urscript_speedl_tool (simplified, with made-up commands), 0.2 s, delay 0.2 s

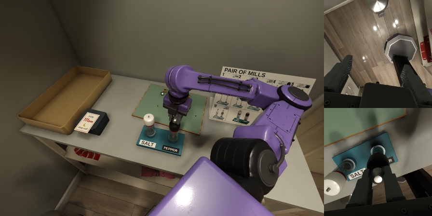R 56 481 351, 0 100 1, 88 0 -47, 24. L -531 223 -147, 0 100 0, 73 0 69, 94. Base. Head -43 50. Camera 681, 0 76 65, 100 0 0

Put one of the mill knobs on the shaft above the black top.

right: speedl(in_tool([-0.002, 0.000, 0.016, 0.00, 0.00, 0.00]), a=5)
right: rq_move(215)
left: speedl(in_tool([0.000, 0.000, 0.000, 0.00, 0.00, 0.00]), a=5)
left: rq_move(0)
set_base([0.000, 0.000, 0.00])
set_head([0.00, 0.00])
